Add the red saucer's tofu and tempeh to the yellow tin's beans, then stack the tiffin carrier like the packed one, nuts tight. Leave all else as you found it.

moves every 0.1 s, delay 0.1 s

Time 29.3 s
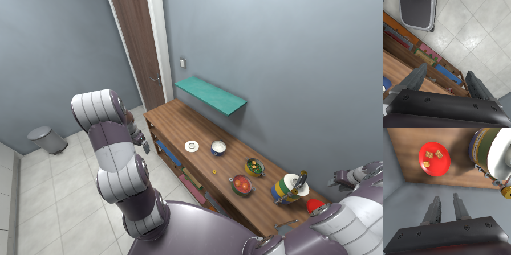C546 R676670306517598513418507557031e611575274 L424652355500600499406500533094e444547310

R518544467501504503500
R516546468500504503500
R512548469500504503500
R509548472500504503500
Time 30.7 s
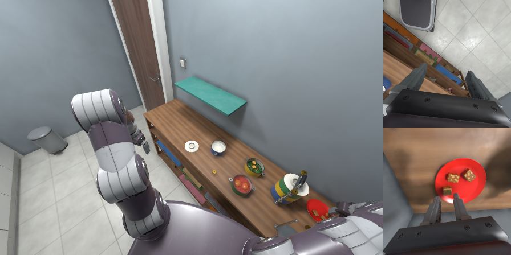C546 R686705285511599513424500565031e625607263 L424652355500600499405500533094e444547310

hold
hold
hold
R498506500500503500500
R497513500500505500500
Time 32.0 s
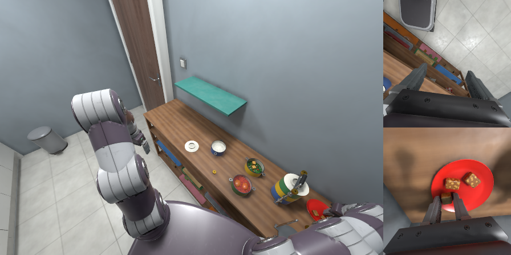C546 R685714286512599512427500569031e626614264 L424652355500600499405500533094e444547310

hold
hold
hold
hold
hold
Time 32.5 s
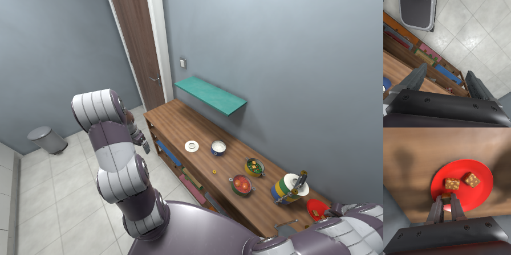C546 R685714286512598513427500569021e626614264 L424652356500600499405500533094e444547310

R499483500500501500500
R497465504500502500500
R493453515500505500500
R488452526501508502500
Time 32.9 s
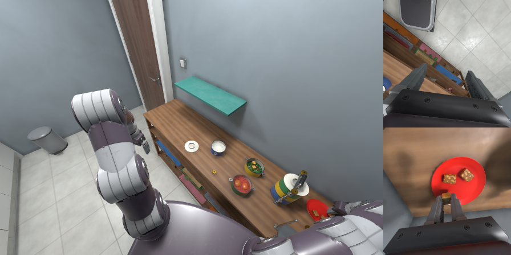C546 R684705287512598513429500570021e625608264 L424652355500600499405500533094e444547310

R485453533502509502500
R484455536502509502500
R482456537501510502500
R480456537501511502500
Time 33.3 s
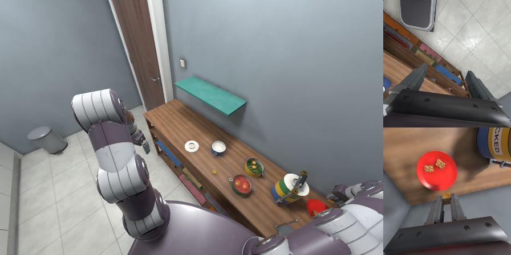C546 R679687301512598513439497579021e620592270 L424652355500600499405500533094e444547310

R478457537501512502500
R476459537501512501500
R473461536501513500500
R470463536501514500500
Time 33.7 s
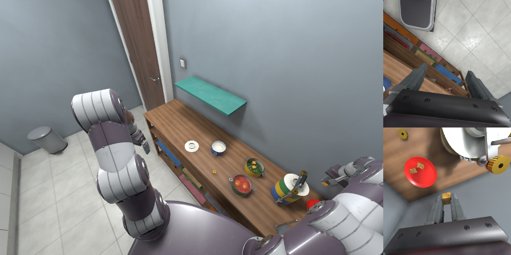C546 R671670316513598511453496588021e612581278 L424652355500600499405500533094e444547310

R465469535500514500500
R461475535500515500500
R457484533500516500500
R453493531500516500500
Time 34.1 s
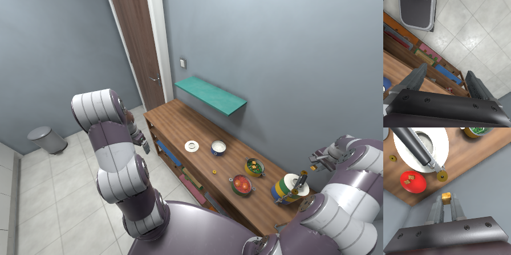C546 R656659331516598508473496596021e601571285 L424652355500600499405500533094e444547310

R451504527500515500500
R450513525499514500500
R451521521499513500500
R453527519499512500500
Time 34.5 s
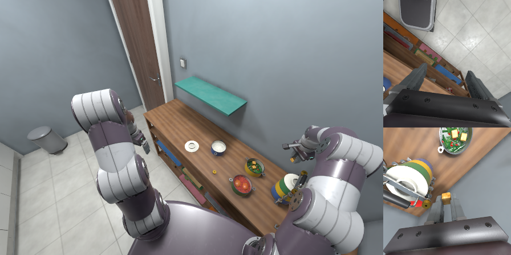C546 R637662343519598503494498600021e591568293 L424652355500600499405500533094e444547310

R455531517500511501500
R456534516500510501500
R458536514500509501500e484517523 Le500501501
R459538513500508501500
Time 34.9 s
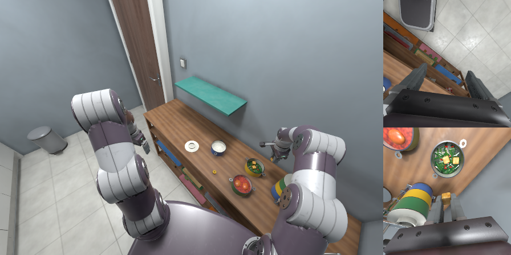C546 R618675350519598499509499600021e582574301 L424653355500600499406500533094e444547310

R461541512500507501500
R464541511500507501500
R472535509500506501500
R480527506501505501500
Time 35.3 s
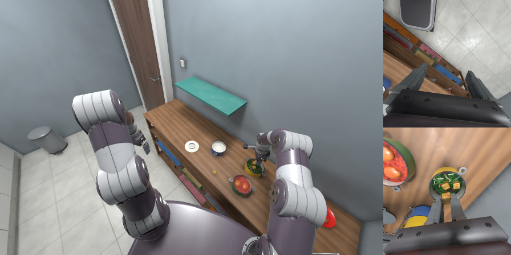C546 R602692355518598496520500598021e576584311 L424653355500600499406500533094e444547309

R490515502501503501500
R497505500
hold
hold
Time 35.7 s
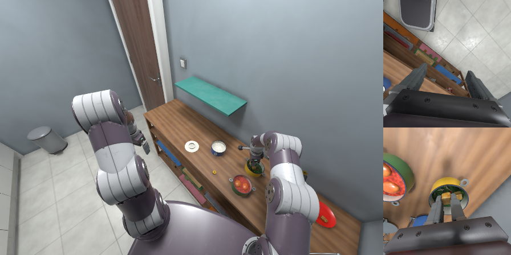C546 R598698356517598495524500597021e574590314 L424653355500600499406500533094e444547309

hold
hold
R501499498
hold
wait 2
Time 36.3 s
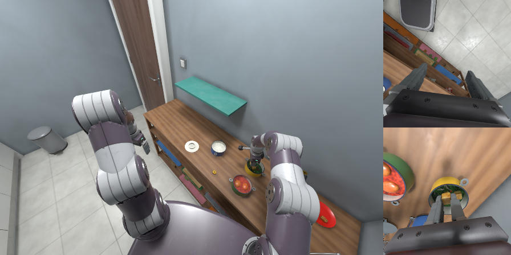C546 R599698356517598496523500597021e574590314 L424653355500600499405500533094e444547309

R501507499
R501514499
R501518498
R500517498
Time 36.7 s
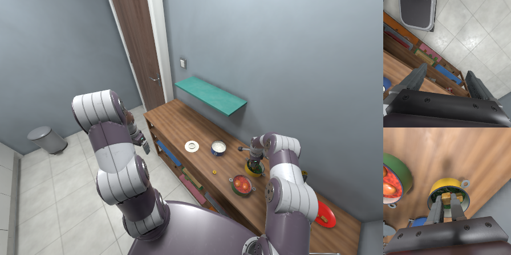C546 R599702356517598496523500597021e574593314 L424653355500600499405500533094e444547309

R500514499
R500510499500500500507
R500506499
hold
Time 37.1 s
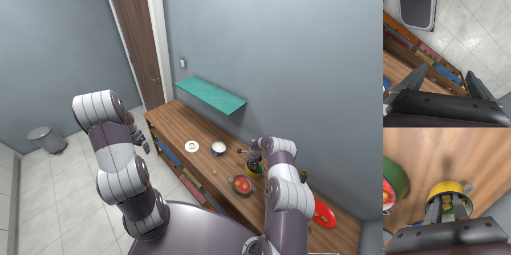C546 R599707356517598495524500597028e575598315 L424653355500600499405500533094e444547309

hold
hold
hold
hold
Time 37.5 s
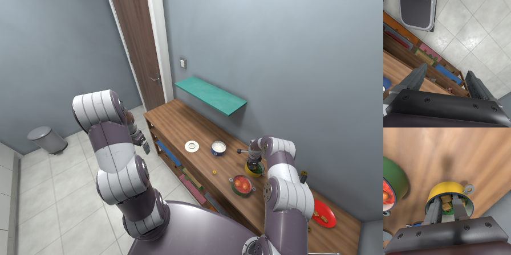C546 R599708356517598495524501597028e575598316 L424653355500600499405500533094e444547310

R500485498
R501469497
R506457489500503500500
R512455479498505500500
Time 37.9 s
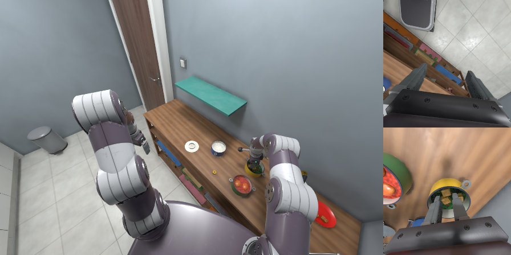C546 R599700356517598496524500597028e574593314 L424653355500600499406500533094e444547309

R517455472497507500500
R520455469497507499503
R522456467497507499500
R523457467497508498500
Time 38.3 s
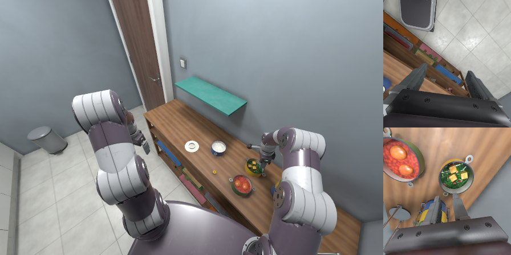C546 R606682345518598491533502595031e576577306 L424653355500600499405500533094e444547310

R525457466497508498500
R526458466498508498500
R528460466499509498500
R530463466500510498500
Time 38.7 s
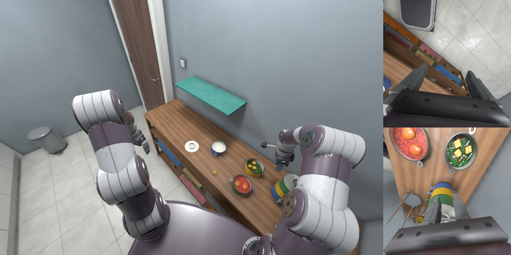C546 R616665332519597487543503590031e579564295 L424653355500600499405500533094e444547310

R534467465501510498500
R537472464502511499500
R540481463503512499500
R542491464504512499503
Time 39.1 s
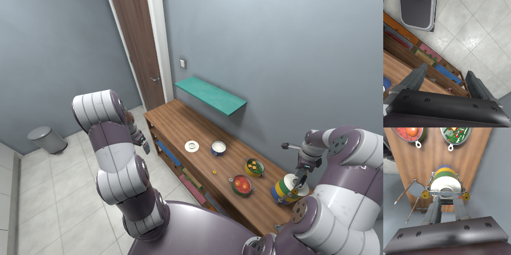C546 R630652318518597487556500583031e582556284 L424653355500600499406501533094e444547310

R543504465504512500500
R542514467505512501500
R540525470505511501500
R537532472505510501500
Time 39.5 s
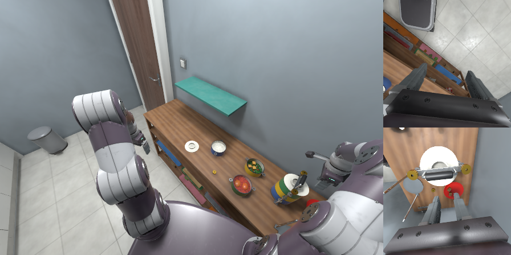C546 R647655305515598491569496572034e591557277 L424653355500600499405500533094e444547310

R533537475505509502500
R531540476504508503500
R528544478503508503500
R527546479503507503500
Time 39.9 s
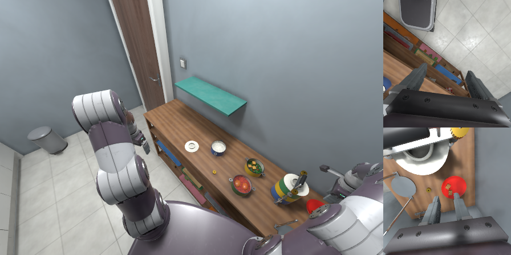C546 R660671295510599495578495563034e605568273 L424653355500600499406500533094e444547310

R525546480503507503500
R523547480503506503500
R521548481502506503500
R519547482502506503500
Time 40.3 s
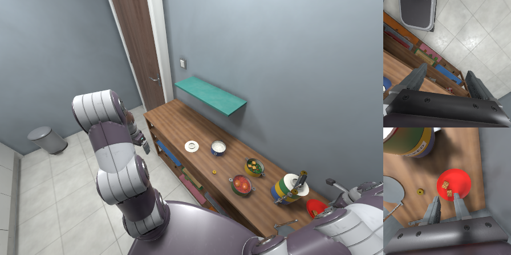C546 R670691287504600499584497555034e617585270 L424653355500600499406500533094e444547310

R514540486501505503500
R510530490501503501500
R505517494501502500500
hold
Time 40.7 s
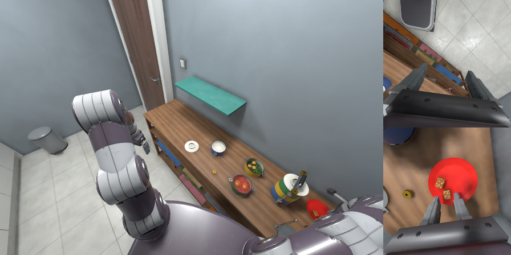C546 R675706282500600500587500550034e624603266 L424653355500600499405500533094e444547310

hold
hold
hold
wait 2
R499499500
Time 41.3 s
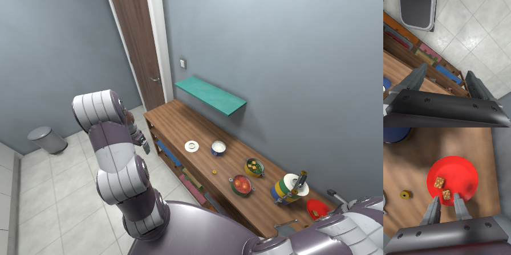C546 R675707282500600500587500549034e624605266 L424653355500600499405500533094e444547310

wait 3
R499508499500501500500
R499518498500502500500
R498521497
R499516498
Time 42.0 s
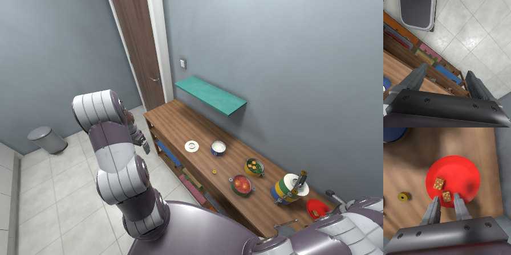C546 R675711282500600500588500548034e625608266 L424653355500600499406500533094e444547310

R499508499
hold
hold
R499500500500500500485
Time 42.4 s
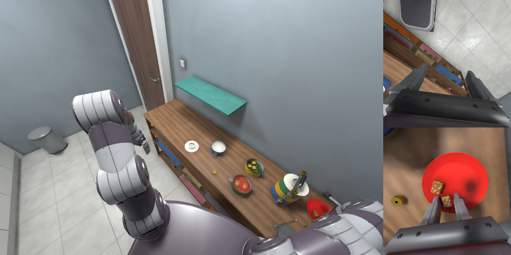C546 R675715281500600500588500548034e625612266 L424653355500600499405500533094e444547310

hold
hold
hold
hold
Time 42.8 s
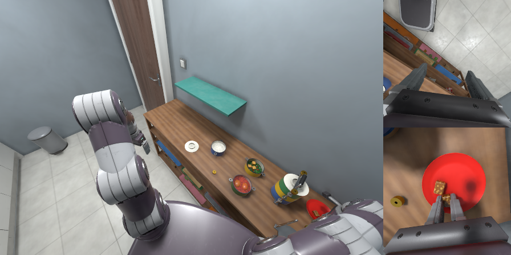C546 R675715282500600500588500548019e625612266 L424653356500600499405500533094e444547310

hold
hold
R498482499
R496464500500499500500
R490451504499497499500
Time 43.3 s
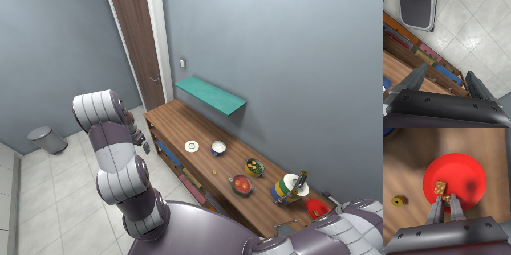C546 R675713281500600500588500548019e624610266 L424653355500600499405500533094e444547310

R482448508498496499500
R476447511498495500500
R473448512498495500500
R471449514497494500500
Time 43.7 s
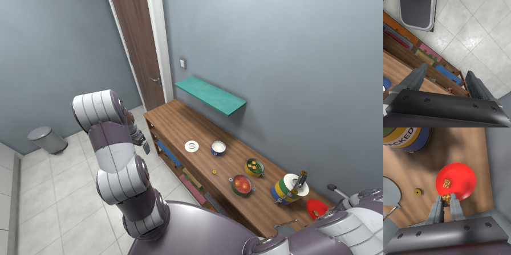C546 R669693285502600498585500552019e619589268 L424653355500600499405500533094e444547310

R470450516497493500500
R470452518497493500500
R470453520497492499500
R470455522497491499500
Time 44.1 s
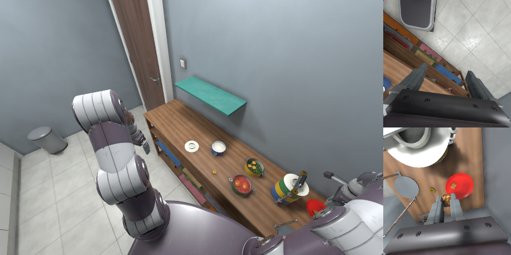C546 R658673291503600495580501560019e608571271 L424653355500600499405500533094e444547310

R470456525498490499500
R469460529498489500500
R468465533498488500500
R468476539499486500500
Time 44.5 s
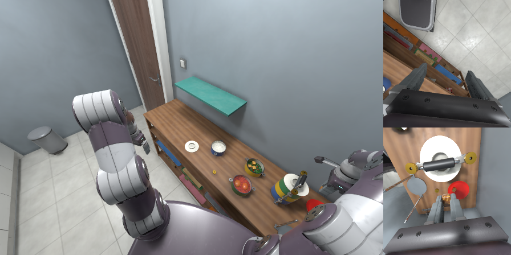C546 R646656302507599492571501570019e595559274 L424653355500600499405500533094e444547310

R469488544500485500500
R471504547501485501500
R474518546501485502500
R477530542501486502500
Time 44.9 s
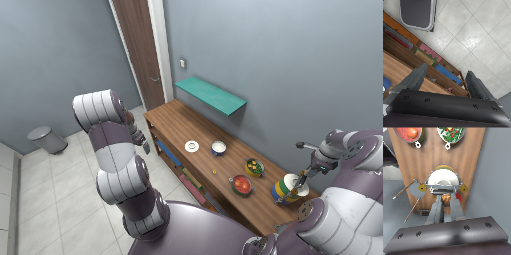C546 R634650320509599492556502583019e588557282 L424653356500600499406500533094e444547310

R479537538502488502500
R480542535503490503500
R480545532503491503500
R481547529503491503500
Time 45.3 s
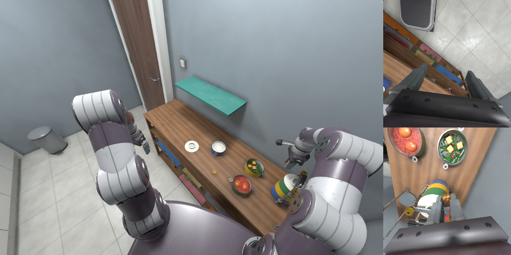C546 R625665336506600495540502591019e587567293 L424653355500600499406500533094e444547310

R481548528503492503500
R482549526503493503500
R482549523502493503500
R486542517502494502500
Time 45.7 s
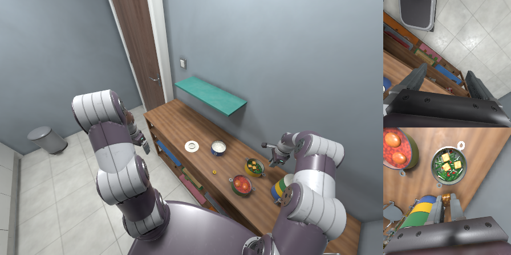C546 R617685347502600498530501595019e588582303 L424653355500600499406500533094e444547310

R490532511502496501500
R495517505
R498506501501499500500
hold
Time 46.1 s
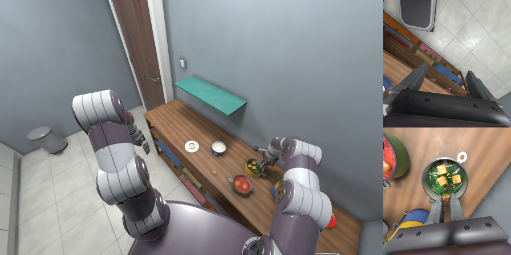C546 R613699353500600499524501597019e587594308 L424653355500600499406500533094e444547309

hold
hold
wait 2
R500500498
hold
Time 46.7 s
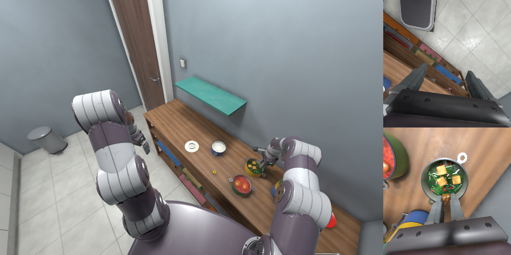C546 R613699353500600500524500597019e587594308 L424653355500600499406500533094e444547309

R500499499
hold
hold
R499507499
R499515499
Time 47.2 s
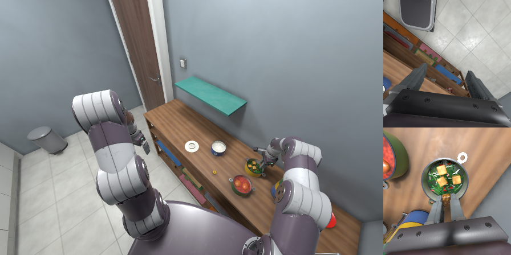C546 R613699353500600500524500597019e588594308 L424653355500600499405500533094e444547309

R499518499
R500516500
R499514499
R499511499501500500507
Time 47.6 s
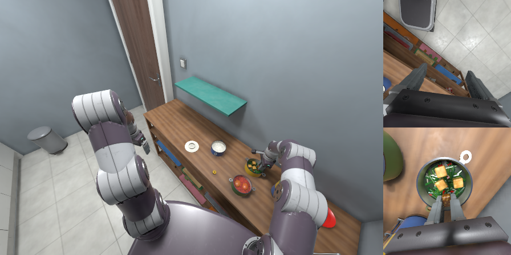C546 R613706353500600500524500597019e588599309 L424653355500600499406500533094e444547309

R500506499
hold
hold
hold
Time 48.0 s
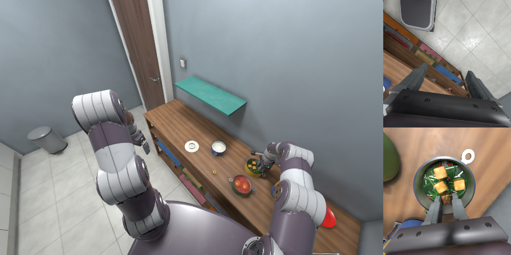C546 R613709353500600500524500597026e588602310 L424653355500600499405500533094e444547309

hold
R500483499
R500466498500500501503
R502451494500499502500
R503447487500499503500
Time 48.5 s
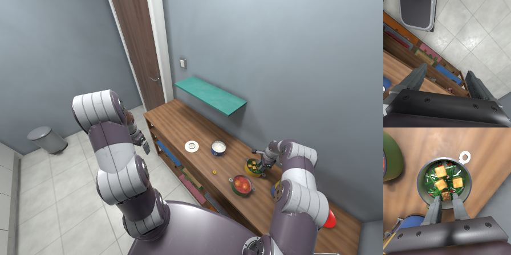C546 R613702353500600500524500597029e588596308 L424653355500600499405500533094e444547309

R506444481501498503500
R509446477501498503503
R512448474501498503500
R514450471501498503500
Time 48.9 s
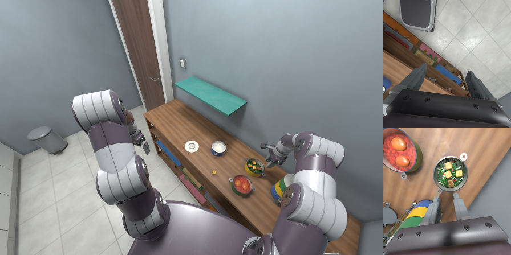C546 R615681346496600502521499598032e588578301 L424653355500600499405500533094e444547310

R517453467502497503500
R520456465503497502504
R524460462503498501500
R527465459502498500500
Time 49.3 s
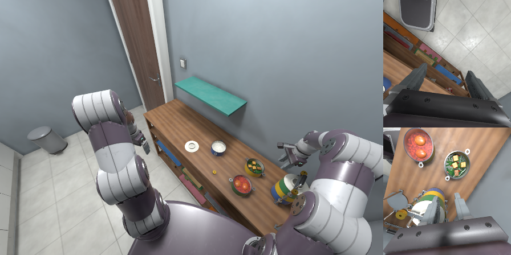C546 R622662334493600506518495598036e589564288 L424653355500600499405500533094e444547310

R531474457502497499500
R534482456502497498504
R537493455502497498500
R539503456501497497500
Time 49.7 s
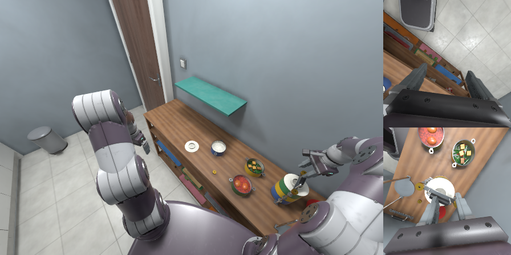C546 R634650318494599510514491599040e591556275 L424653355500600499405500533094e444547310

R540516459500497497500
R539526463499497497500
R536535468498498497500
R533542472497498497500
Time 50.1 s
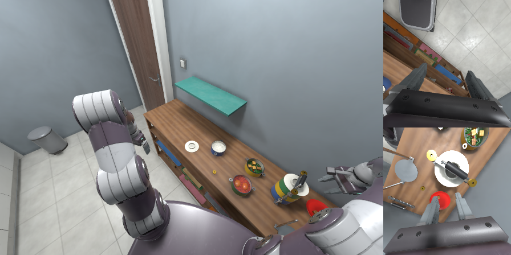C546 R650656302496599511510489599040e600560269 L424653356500600499406500533094e444547310

R529547477496498497500
R526550481496498497500
R522552485496499498500
R519554487496499498500
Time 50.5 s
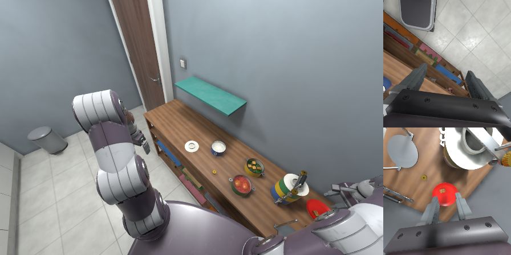C546 R662675292498600507507493600040e611574268 L424653356500600499406500533094e444547310

R515556490496499498500
R511555493496499499500
R506547496
R503535498499499499500
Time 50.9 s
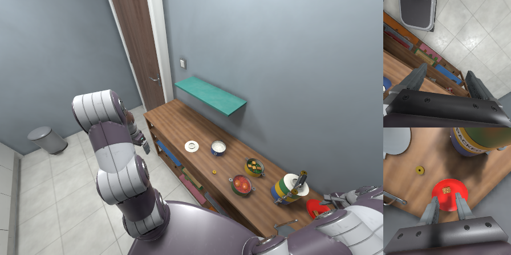C546 R668697288499600501505499600040e620594269 L424653355500600499406500533094e444547310

R501519498
R500506499
hold
hold
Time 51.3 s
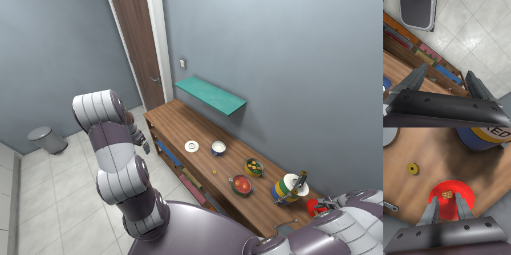C546 R669707288499600500504500600040e621602270 L424653355500600499405500533094e444547310

hold
hold
R500507499500496500500
R500514499500493500500
